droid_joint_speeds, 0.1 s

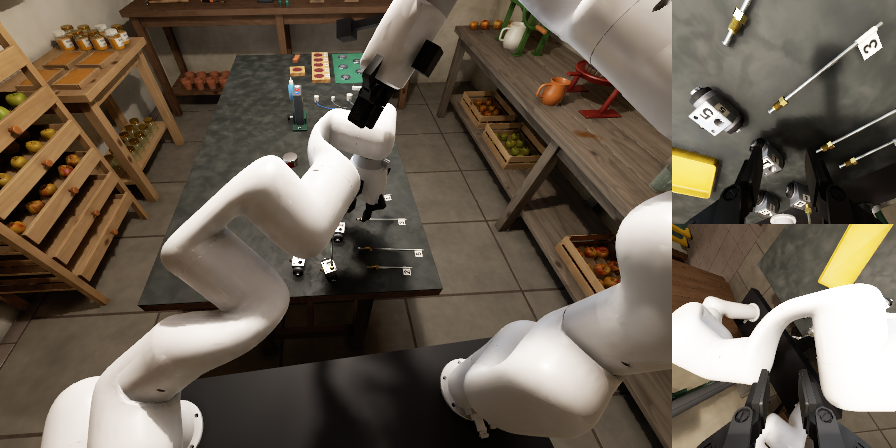R joints 32 -7 -18 81 31 109 -23, 397 -117 419, -23 48 -84, 67 -55 -50, 30. L joints 73 56 -55 55 41 94 -17, 487 -142 83, -9 11 -99, -74 -68 0, 44. Camera -26 -10 661, 63 -8 -77, -13 -99 0

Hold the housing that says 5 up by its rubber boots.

[0.00, 0.00, 0.00, 0.00, 0.00, 0.00, 0.01, 0.67, 0.01, -0.01, 0.00, 0.02, 0.00, -0.01, -0.01, 0.51]
